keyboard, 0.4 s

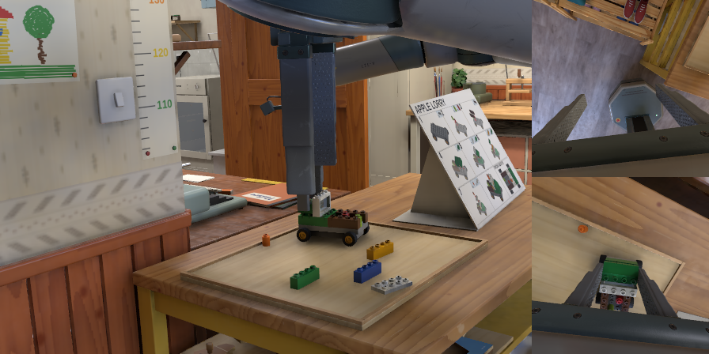R 77 327 1331, 0 100 0, 43 0 90, 63. L 42 122 638, 0 100 0, 24 0 97, 128. Base. Camera 1212, -1 20 98, 100 5 0

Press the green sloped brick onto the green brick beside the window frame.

R> f13 e1 x13
